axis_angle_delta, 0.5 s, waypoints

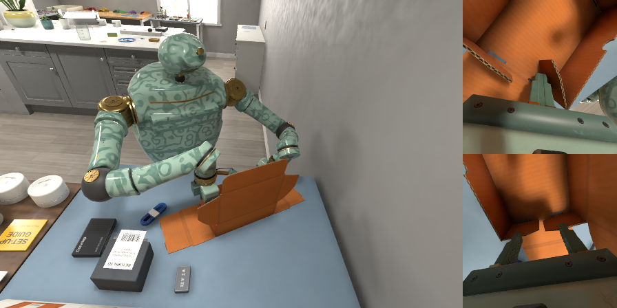R 483 -58 84, 1 0 -100, 100 -7 1, 69. L 466 169 34, -11 -44 -89, -89 -35 29, 0. Base. Camera 922 -243 690, -66 41 -63, 49 87 5

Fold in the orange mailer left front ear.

right position: 0.2 0.0 -1.1; rotation: -0.11 0.99 0.03 0.8; gripper: 7.0
left position: -1.6 -1.6 0.2; rotation: -0.35 -0.13 -0.93 9.9
base: 0.0 0.0 0.0
